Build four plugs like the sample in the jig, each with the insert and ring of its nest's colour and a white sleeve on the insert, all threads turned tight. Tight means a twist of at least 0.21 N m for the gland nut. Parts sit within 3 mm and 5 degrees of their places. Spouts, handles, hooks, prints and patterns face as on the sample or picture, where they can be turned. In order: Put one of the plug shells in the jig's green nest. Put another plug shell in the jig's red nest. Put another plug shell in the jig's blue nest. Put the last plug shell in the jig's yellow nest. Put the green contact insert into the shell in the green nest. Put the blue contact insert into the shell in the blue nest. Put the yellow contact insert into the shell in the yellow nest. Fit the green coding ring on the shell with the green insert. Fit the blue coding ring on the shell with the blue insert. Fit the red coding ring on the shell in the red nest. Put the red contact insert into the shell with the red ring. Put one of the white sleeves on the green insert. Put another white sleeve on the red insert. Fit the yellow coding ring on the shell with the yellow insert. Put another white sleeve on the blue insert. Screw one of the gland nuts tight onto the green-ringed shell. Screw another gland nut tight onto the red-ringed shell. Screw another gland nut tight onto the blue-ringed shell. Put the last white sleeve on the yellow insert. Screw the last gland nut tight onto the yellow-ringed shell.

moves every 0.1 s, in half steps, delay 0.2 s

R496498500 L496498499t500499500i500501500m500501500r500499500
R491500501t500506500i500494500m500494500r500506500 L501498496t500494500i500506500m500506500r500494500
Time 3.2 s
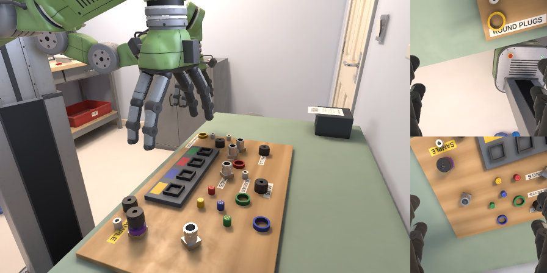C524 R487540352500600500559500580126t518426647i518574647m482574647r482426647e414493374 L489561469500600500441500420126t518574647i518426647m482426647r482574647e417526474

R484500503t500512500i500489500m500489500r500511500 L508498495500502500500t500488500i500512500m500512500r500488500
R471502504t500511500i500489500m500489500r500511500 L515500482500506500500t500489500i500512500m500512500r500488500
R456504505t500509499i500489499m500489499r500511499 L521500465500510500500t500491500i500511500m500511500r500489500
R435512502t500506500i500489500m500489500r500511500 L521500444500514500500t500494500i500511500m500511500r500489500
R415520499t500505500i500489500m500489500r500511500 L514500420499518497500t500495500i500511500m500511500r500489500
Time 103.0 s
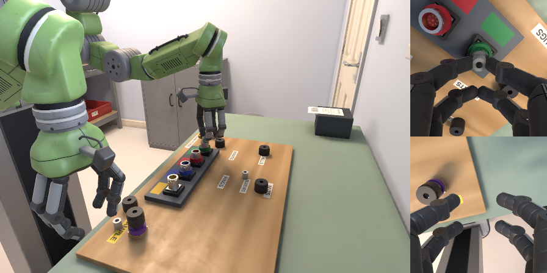C524 R454568329500600500444500417040t518472647i518528647m482528647r482472646e390524368 L502575419500600500468500595010t518513646i518487646m482493643r482506643e437530455

L499500502500504500500t500499500i500501500m500501500r500499500
Lt500501500i500499500m500499500r500501500
L497500501t500501500i500498500m500498500r500502500
Lt500502500i500498500m500497500r500503500
Lt500503500i500497500m500497500r500503500
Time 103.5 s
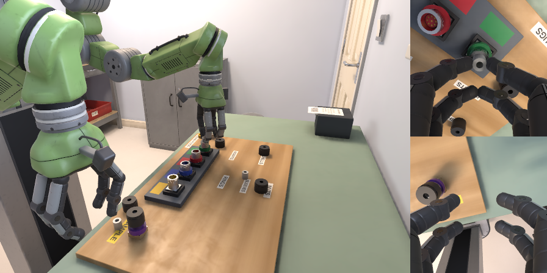C524 R454568329500600500444500417040t518472647i518528647m482528647r482472646e391524368 L503575419500600500470500595013t518515647i518486647m482492644r482506643e437530455

Lt500505500i500495500m500493502r500507502
L497494501t500503500m500492502r500509503
L499486502m500492502r500509503
L500478504
L502472518500504500500m500497501
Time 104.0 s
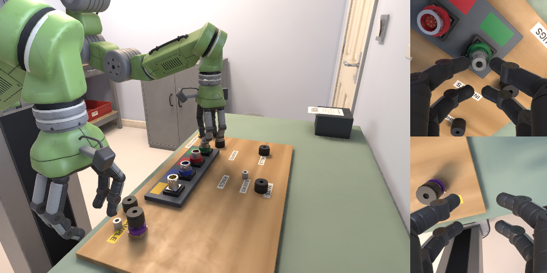C524 R454568329500600500444500417040t518472647i518528647m482528647r482472646e390524368 L502575419500600500470500595022t518520647i518481647m482486645r482513645e436530456

L506470536500508500500m500498501
L511480562500510500500r500501500
L515496582500514500500r500501500
L516510589500518500500
L515520587500518500500r500501500
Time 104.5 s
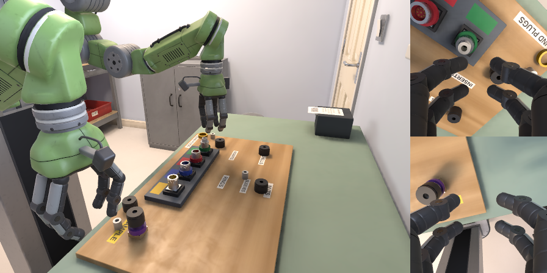C524 R454568328500600500444500417040t518472647i518528647m482528647r482472646e390524368 L504569426500600500475500597024t518520647i518480647m482480647r482519646e436527458

L514526573501516498500
L510528559503514499500
L508524543502512501500
L504516529500508500500
L501508515501504498500
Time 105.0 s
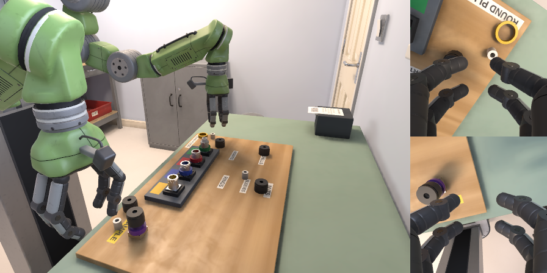C524 R454568329500600500444500417040t518472647i518528647m482528647r482472646e391524368 L508575447500600500490500599024t518520647i518480647m482480647r482520646e436532464

hold
hold
hold
hold
L500512500
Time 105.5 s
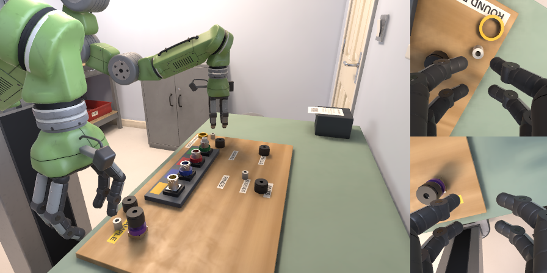C524 R454568329500600500444500417040t518472647i518528647m482528647r482472646e390524368 L509577451500600500494500600024t518520647i518480647m482480647r482520646e435534465

L500528500
L498536499
L497534501
L497526501
L498516499
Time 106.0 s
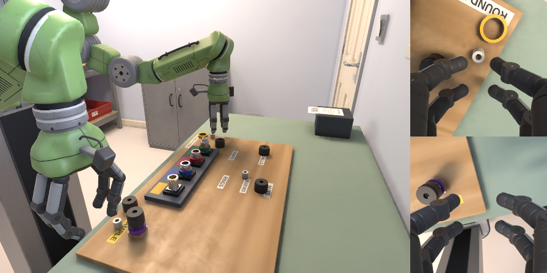C524 R454568329500600500444500417040t518472647i518528647m482528647r482472646e391524368 L509582451500600500494500600024t518520647i518480647m482480647r482520646e435536465

L498508499
hold
hold
hold
Lt500494500i500505500m500505500r500495500
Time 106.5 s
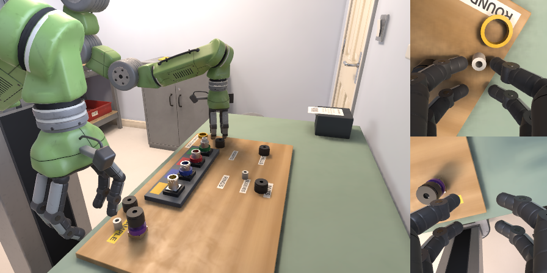C524 R454568329500600500444500417040t518472647i518528647m482528647r482472646e390524368 L509587451500600500494500600024t518520647i518480647m482480647r482520646e435538466

hold
Lt500494500i500505500m500505500
Lt500496500i500505500m500505500r500495500
Lt500496499i500505499m500504499r500496499
Lt500493497i500509496m500508497r500492497
Lt500491495i500513494m500510495r500490495
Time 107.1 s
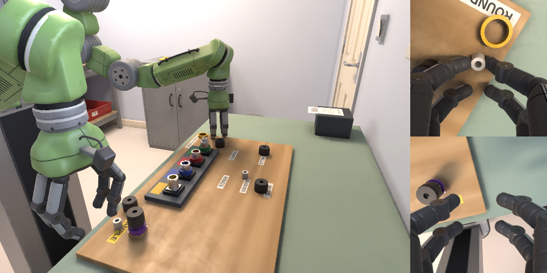C524 R454568329500600500444500417040t518472647i518528647m482528647r482472646e391524368 L509587451500600500494500600013t518514647i518484647m482486647r482514646e434538466

Lt500493497i500511496m500507497r500493497
L498492499t500492497i500512496m500505498r500495499
L498482499t500490497i500514495m500505498r500495499
L495470490t500490496m500506498
L491458473i500513495m500505498
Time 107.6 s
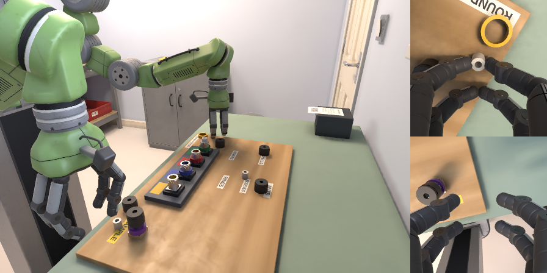C524 R454568329500600500444500417040t518472647i518528647m482528647r482472646e391524368 L509586451500600500494500600011t518513646i518486646m482494644r482507644e435538466

L486450452t500492497i500511496m500503499r500498499
L479446428t500494498i500510497m500501500r500499500
L476450410i500508497m500500501r500501500
L474458403t500495498m500499500
L473466399i500506498m500499500r500502500
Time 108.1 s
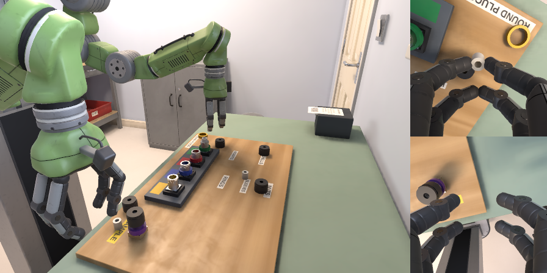C524 R454568329500600500444500417040t518472647i518528647m482528647r482472646e391524368 L506574438501600500494500600011t518512647i518485647m482493644r482507644e435532463

L473472399t500496498i500505498m500498500r500502501
L475482406m500498501r500502501
L477492417i500507497m500499500r500501500
L480502433t500494498i500509497m500502499r500498499
L486508452t500493497i500511496m500504498r500496498
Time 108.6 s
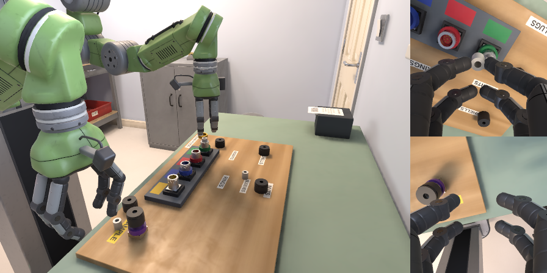C524 R454568329500600500444500417040t518472647i518528647m482528647r482472646e391524368 L499567412500600501494499600012t518513647i518485647m482491645r482509645e436524453

L491508473t500492497i500512496m500506498r500494498e505508487
Lt500491497e505508493
Lt500492497
Li500511496m500503499r500497499
Lt500494498i500510497m500501500r500499500
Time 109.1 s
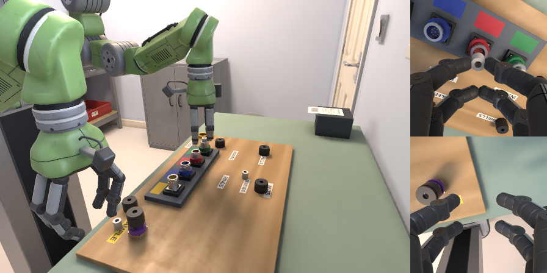C524 R454568328500600500444500417040t518472647i518528647m482528647r482472646e391525368 L497568402500600500494500600011t518512647i518486647m482494644r482507644e438524448

L499504502t500495498i500508497m500499500r500501500
L499514504i500507498m500498501
L500520504t500496499i500506498m500498501r500502501
L499520504i500505498m500498501r500502501
L499516502
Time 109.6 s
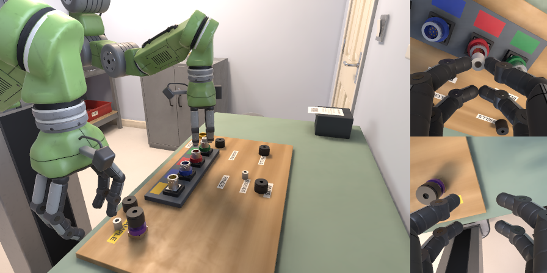C524 R454568329500600500444500417040t518472647i518528647m482528647r482472646e391525368 L497570403500600500494500600011t518512647i518485647m482492645r482508644e438525449

L497512501t500496498m500498500r500502500
L497510501t500497499i500504499r500502501
L497512501t500498499m500498501r500503501
L499512502t500496498i500506498m500501500r500500501
Li500507497r500498499
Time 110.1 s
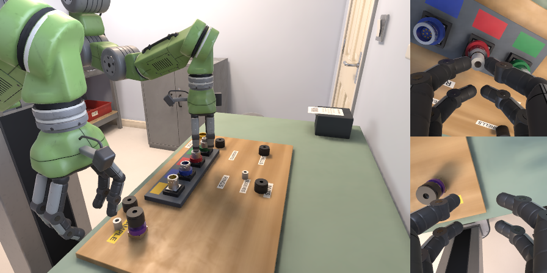C524 R454568329500600500444500417040t518472647i518528647m482528647r482472646e391525368 L497574403500600500494500600012t518513647i518485647m482490645r482511645e437528449

Li500507498
Lm500502499
L497498501t500494498i500508497m500503499r500497499
Li500510497r500497499
L497498501500502500500t500497499i500505499m500501500r500499500
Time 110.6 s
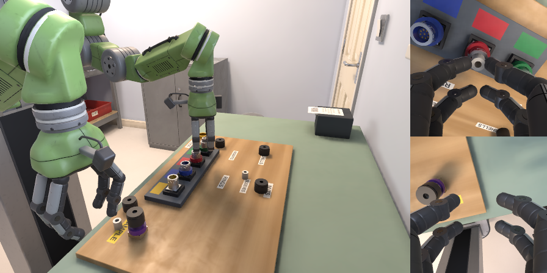C524 R454568329500600500444500417040t518472647i518528647m482528647r482472646e391525368 L497576403500600500494500600012t518513647i518485647m482492645r482509645e437528449

L497500501500504500500t500501500i500499500m500498500r500501500
Lm500497501r500503501
L499498502t500502500i500498500m500496501r500504501
Lt500502500i500498500
Lt500503500i500497500m500496500r500504500
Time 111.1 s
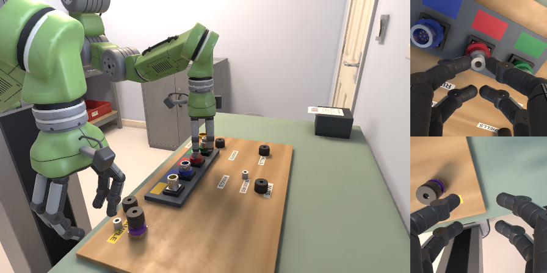C524 R454568329500600500444500417040t518472647i518528647m482528647r482472646e391525368 L497576403500600500496500600014t518514647i518484647m482491645r482509645e437528449

Lt500508500i500492500m500490501r500510501
Lt500512500i500488500m500484501r500515501
L497492501500502500500i500491500
L499480502500504500500r500509500
L500468513500506500500m500496500r500504500
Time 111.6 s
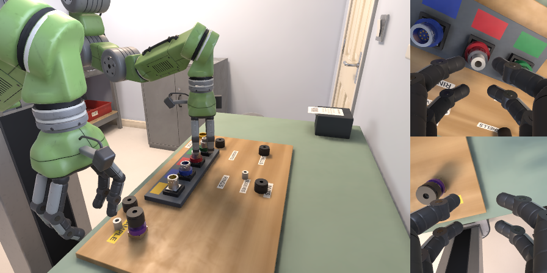C524 R454568329500600500444500417040t518472647i518528647m482528647r482472646e391525368 L497575403500600500496500600033t518524647i518475647m482479646r482521646e437528449

L500462530500508500500m500498500
L503470556500510500500
L504486587500510500500
L504506606500512500500
Re503498499 L505520608500512500500e478530541
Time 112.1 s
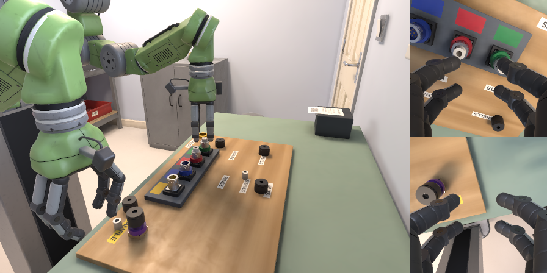C524 R454568328500600500444500417040t518472647i518528647m482528647r482472646e391525368 L498568411500600500503500600040t518528647i518472647m482472647r482527646e436525452

L506530606502512501500
L506534605502512501500
L506532598502512501500e481516529
L505528585502510501500e485512522
Re500500500 L501522566502508501500e490516516
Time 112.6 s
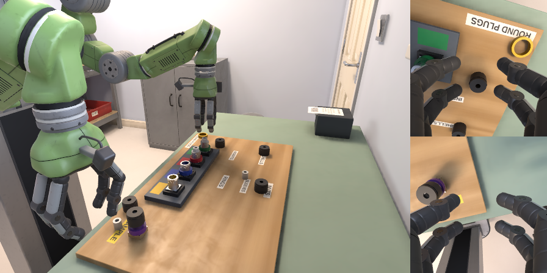C524 R454568329500600500444500417040t518472647i518528647m482528647r482472646e391524368 L499575440500600499514501599040t518528647i518472647m482472647r482527646e430532463

L500514551501506498500
L502504530501504498500
L500502513
hold
hold
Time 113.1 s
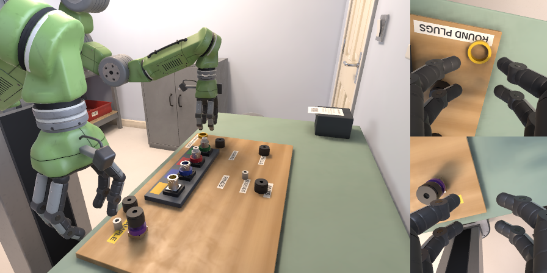C524 R454568329500600500444500417040t518472647i518528647m482528647r482472646e391524368 L500579454500600499520501598040t518528647i518472647m482472647r482527646e427536467

hold
hold
L497514501
L497528501
L497536501
